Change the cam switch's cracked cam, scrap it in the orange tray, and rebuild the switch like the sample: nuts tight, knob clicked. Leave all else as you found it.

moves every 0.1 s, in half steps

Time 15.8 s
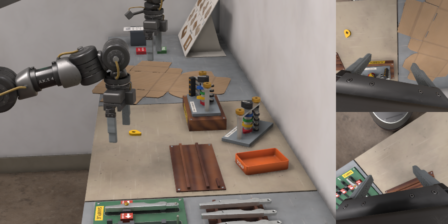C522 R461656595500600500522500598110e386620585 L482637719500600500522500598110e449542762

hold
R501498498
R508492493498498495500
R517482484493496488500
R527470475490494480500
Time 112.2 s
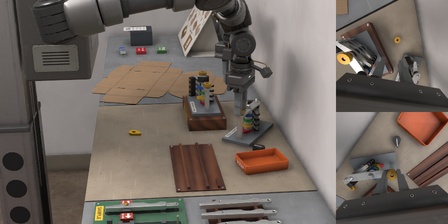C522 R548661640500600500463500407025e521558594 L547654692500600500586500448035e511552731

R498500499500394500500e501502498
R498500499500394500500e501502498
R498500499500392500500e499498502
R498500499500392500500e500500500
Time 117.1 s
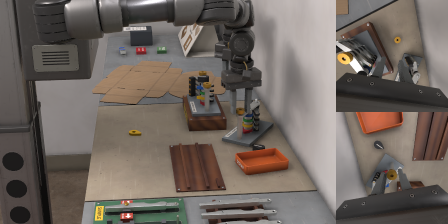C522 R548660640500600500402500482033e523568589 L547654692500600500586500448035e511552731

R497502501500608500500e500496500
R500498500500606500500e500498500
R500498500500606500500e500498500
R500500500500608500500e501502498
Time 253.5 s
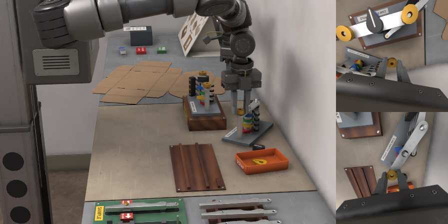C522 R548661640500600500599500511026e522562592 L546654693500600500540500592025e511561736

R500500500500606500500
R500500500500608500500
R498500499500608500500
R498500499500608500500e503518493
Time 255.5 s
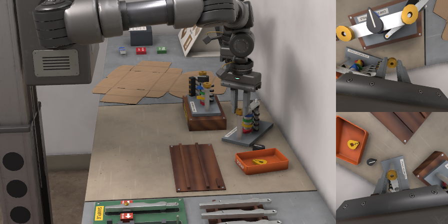C522 R548661640500600500424500565026e523569589 L546654693500600500540500592025e511561736

R500500500500608500500
R500500500500598500500e503516495
R500500500500582500500e500500500
R500500500500556500500
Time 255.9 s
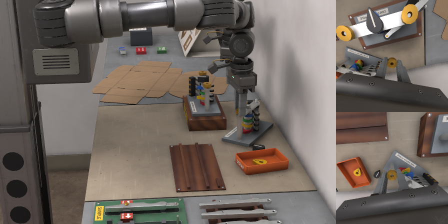C522 R548661640500600500484500599026e523571589 L546654693500600500540499592025e511561736

R500500500500524500500
R500500500500506500500
hold
hold
R500500500500500500510
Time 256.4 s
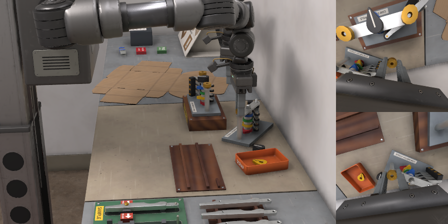C522 R548661640500600500495500600026e523571589 L546654693500600500540500592025e511561736

R500500500500500500507
hold
hold
hold
hold
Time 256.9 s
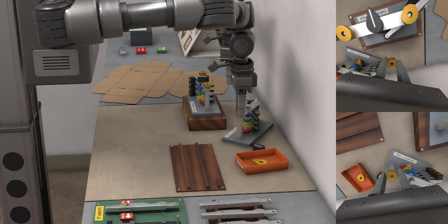C522 R548661640500600500495500600033e523571589 L546654693500600500540500592025e511561736

R500498500500486500500
R500498500500460500500
R500500500500432500500e498480504
R498500499500410500500
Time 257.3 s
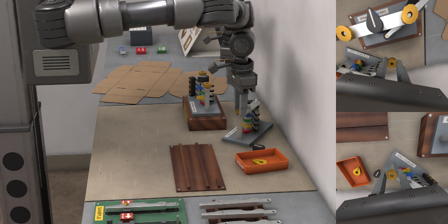C522 R548661640500600500468500595033e523569589 L546654693500600500540500592025e511561736

R498498499500398500500
R500500500500392500500e496472509
R500500500500390500500
R500500500500392500500
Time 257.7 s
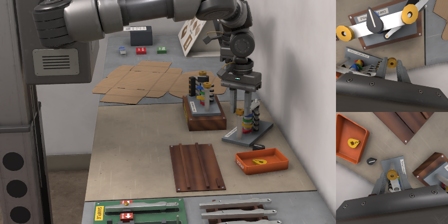C522 R548661640500600500411500545033e522563591 L546654693500600500540500592025e511561736

R500500500500394500500e494472513
R500498500500394500500
R498498499500392500500e495486506
R498500499500392500500
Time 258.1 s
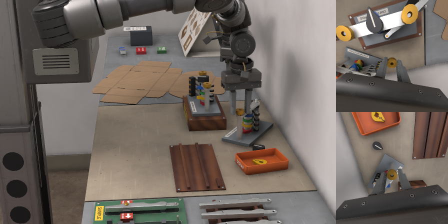C522 R548661640500600500405500469033e521559594 L546654693500600500540500592025e511561736

R500500500500392500500e499496502
R502498501500392500500e501500498
R500502500500394500500e502506496
R500500500500392500500e501500498
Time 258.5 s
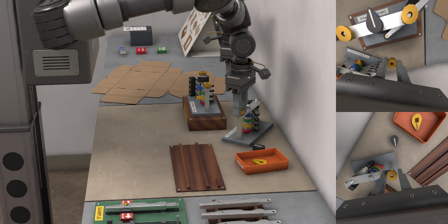C522 R548661640500600500455500410033e521559594 L546654693500600500540500592025e511561736

R500498500500392500500e501498498
R500500500500392500500e501502498
R498500499500392500500e498500499
R500498500500392500500e499498497
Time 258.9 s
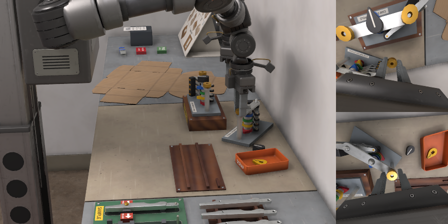C522 R548661640500600500533500406033e521559594 L546654693500600500540500592025e511561736

R500498500500392500500
R500500500500392500500e500498500
R498500499500392500500e502506496
R500500500500392500500
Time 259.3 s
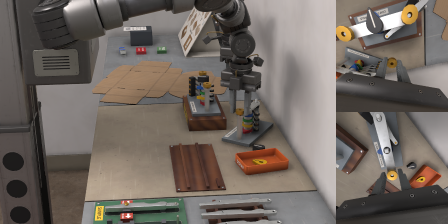C522 R548661640500600500591500457033e521559594 L546654693500600500540500592025e511561736

R500500500500392500500e500498500
R498500499500394500500e503508495
R498500499500394500500
R500500500500392500500e499498502
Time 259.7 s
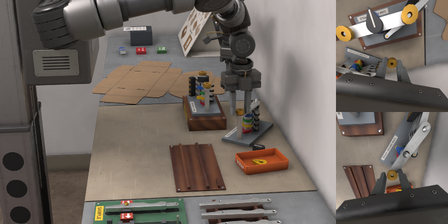C522 R548661640500600500594500535033e521558594 L546654693500600500540500592025e511561737

R500498500500392500500
R500500500500392500500
R500500500500402500500
R499500502500418500500
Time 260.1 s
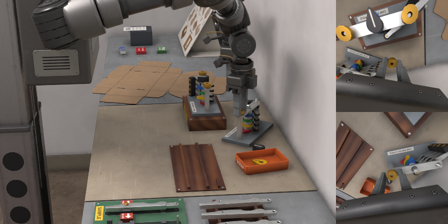C522 R548661640500600500543500590033e519555596 L546654693500600500540500592025e511561736

R500500500500446500500
R501498498500476500500
hold
hold
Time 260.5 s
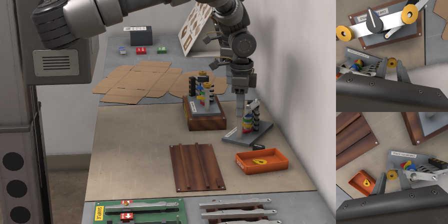C522 R548661640500600500520500598033e519553597 L546654693500600500540500592025e511561736

R497500501500500500467
hold
R500500500
hold
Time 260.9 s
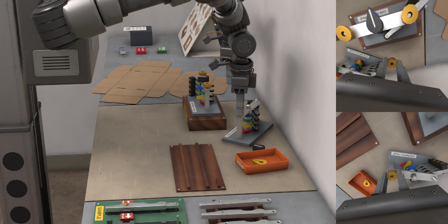C522 R548661640500600500519500598025e519553597 L546654693500600500540500592025e511561736

R500500500500504500500
R500500500500526500500
R500500500500550500500
R500500500500574500500
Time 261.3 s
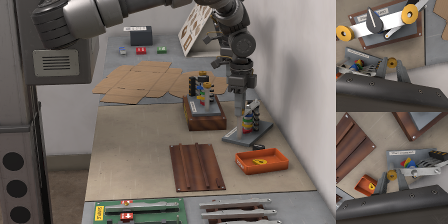C522 R548661640500600500543500590025e519555596 L546654693500600500540500592025e511561736

R500500500500592500500
R500500500500600500500
R500500500500600500500
R500500500500600500500
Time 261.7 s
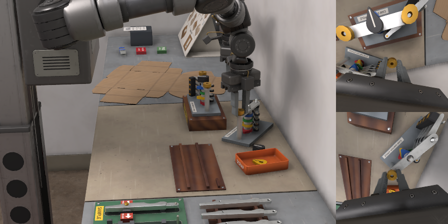C522 R548661640500600500592500538025e521560593 L546654693500600500540500592025e511561737

R500500500500600500500
R500500500500598500500
R500500500500598500500
R500500500500584500500
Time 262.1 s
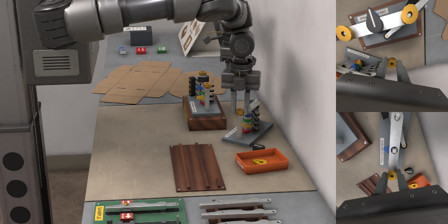C522 R548661640500600500595500468025e522565591 L546654693500600500540500592025e511561737

R498500499502568501500
R498500499502562501500
R498500499500562500500
R498500499500562500500
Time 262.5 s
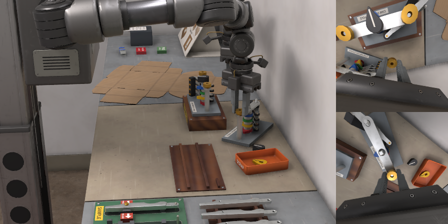C522 R548661640500600500570500429025e523569589 L547654693500600500540500592025e511561737

R498500499500562500500e501504498
R498500499500560500500e500494500
R498500499500560500500
R498500499500562500500e501500498
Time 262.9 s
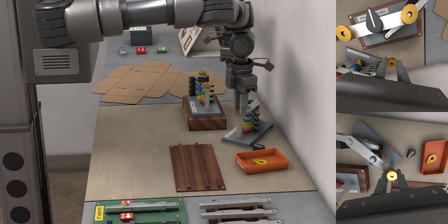C522 R548661640500600500532500405025e523569589 L546654693500600500540500592025e511561736

R498500499500562500500e500496500
R498500499500560500500
R498500499500562500500e499500497
R498500499500562500500e500496500
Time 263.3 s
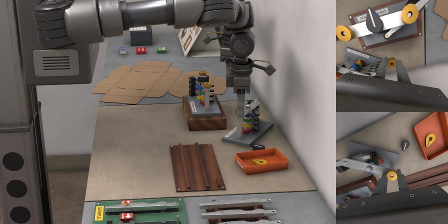C522 R548661640500600500486500401025e523569589 L546655693500600500540500592025e511561736

R498500499500560500500
R498500499500562500500e500500500
R498500499500562500500e499496502
R498500499500562500500
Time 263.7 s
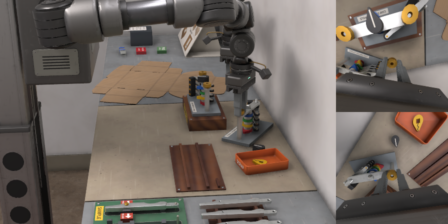C522 R548661640500600500445500417025e523569589 L546654693500600500540500592025e511561736

R500500500500560500500e501502498
R500500500500484500500e499496502 L498500499
hold
hold
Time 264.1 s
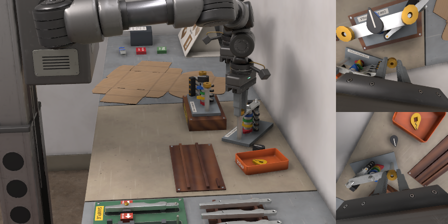C522 R548661640500600500445500416025e523569589 L546654693500600500540500592025e511561736

hold
hold
R498500499500510500500
R498500499500522500500
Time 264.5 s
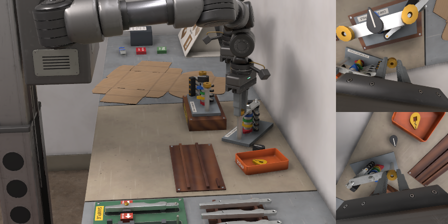C522 R548661640500600500442500419025e523569589 L546654693500600500540500592025e511561736

R500500500500528500500
R500500500500528500500e500500500
R500500500500522500500
R500500500500516500500e499492502
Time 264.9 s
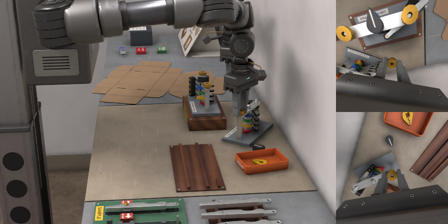C522 R548661640500600500430500428025e523569589 L546654693500600500540500592025e511561736

R500500500500514500500
R500500500500514500500
R500500500500500500500
hold
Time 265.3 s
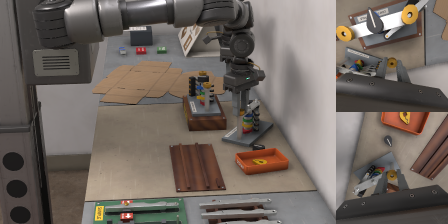C522 R548661640500600500428500431025e523568589 L546654693500600500540500592025e511561736

hold
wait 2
R500500500500498500510
hold
hold
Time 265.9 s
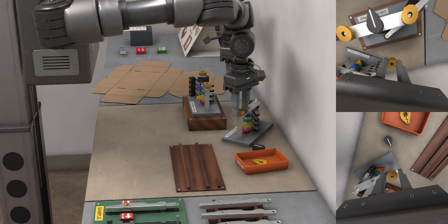C522 R548661640500600500428500431035e523568589 L546654693500600500540500592025e511561736

hold
hold
R498494499
R498484499
R500474500 L502498496500498500500
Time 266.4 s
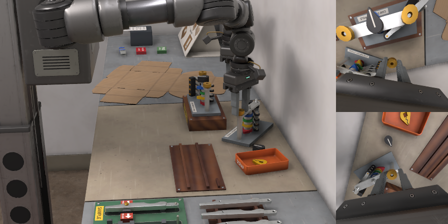C522 R548660640500600500428500430035e523568589 L546654693500600500540500592025e511561736

R500468500500498500500 L504498491500496500500
R505474494500496500500 L512500479500490500500
R515486483500494500500 L521500466500484500500
R525498470500488500500 L532498451500478500500
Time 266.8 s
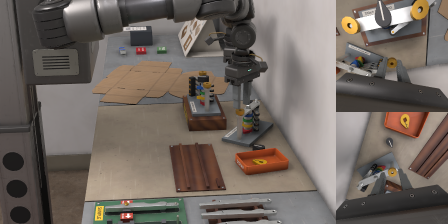C522 R549655638500600500430500429035e522564588 L549654689500600500533500594025e512562732

R535506459500482500500 L540498439500472500500
R541526451500480500500 L543498432501468498500
R544550448500478500500 L544500430501468498500
R539570454500480500500 L541500436500472500500
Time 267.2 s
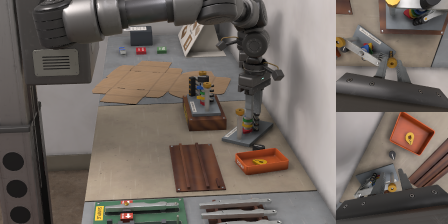C522 R557660628500600500441500419035e523567584 L558654675500600501511499599025e516565714

R530576465501486498500 L534500447500476500500
R517572477501490498500 L525502461499482497500
R509558491 L516506476499488497500
R503542499 L508508488
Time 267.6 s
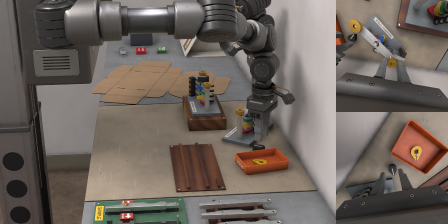C522 R562675623500600500448500415035e524577584 L563655666500600500497500600025e516569701

R499524502 L504512497500498500500
R500512500 L500510500
R500504500 L500506500
hold
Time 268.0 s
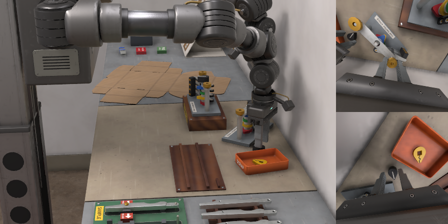C522 R562679623500600500448500415035e524580584 L564657666500600500496500600025e516570700

R497500501
hold
R500500500
hold
hold
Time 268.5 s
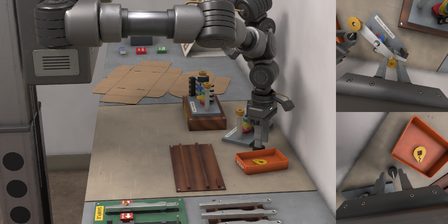C522 R562679623500600500448500415035e524580584 L564657666500600500496500600025e516570700

L498498499500498500500
L498498499500490500500
L499500502500482500500
L499500502500472500500
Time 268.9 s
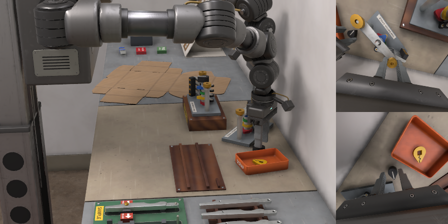C522 R562679623500600500448500415035e524580584 L564657666500600500487500599025e516571700

L500500500500466500500
L500500500500464500500e500500500
Re499494506 L500500500500464500500
L498502499500472500500
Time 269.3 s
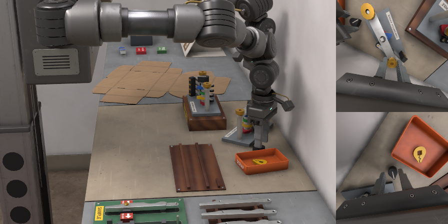C522 R562679623500600500448500415035e524580584 L564656666500600500461500592025e516571700

L498506499500482500500
L497514501500492500500
L502512501
L500512500
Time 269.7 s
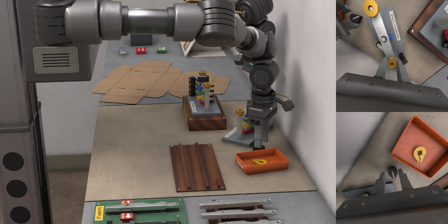C522 R562679623500600500448500415035e523579585 L564659666500600500456500590025e516573700

L500508500
hold
hold
hold
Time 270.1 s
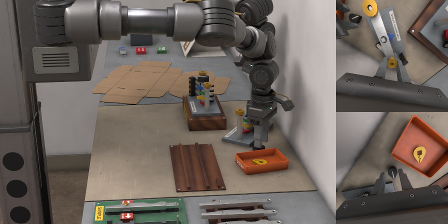C522 R562679623500600500448501415035e523579585 L564660665500600500456500590025e516574699

R498512499 L500500500500526500500
R496522498 L500500500500554500500
R498524499499502502500 L500500500500580500500
R500520500 L500502500500598500500
